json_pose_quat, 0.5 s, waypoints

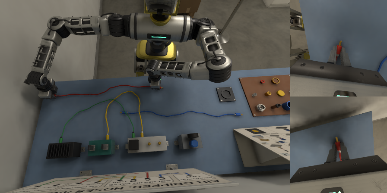R 373 -616 896, 3 -22 -97, -99 -13 0, 13. L 267 27 895, 2 22 -98, 100 -9 0, 14. Base. Camera 654 -23 1670, -38 -4 -93, -8 100 -1
{"right": {"position": [0.373, -0.616, 0.896], "rotation": [0.075, 0.747, -0.655, 0.086], "gripper": 0.013}, "left": {"position": [0.267, 0.027, 0.895], "rotation": [0.075, -0.735, -0.669, -0.081], "gripper": 0.014}, "base": [0.000, 0.000, 0.000]}

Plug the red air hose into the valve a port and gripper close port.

{"right": {"position": [0.406, -0.579, 0.962], "rotation": [0.063, 0.827, -0.551, 0.093], "gripper": 0.000}, "left": {"position": [0.298, 0.026, 0.951], "rotation": [0.065, -0.799, -0.591, -0.088], "gripper": 0.000}}
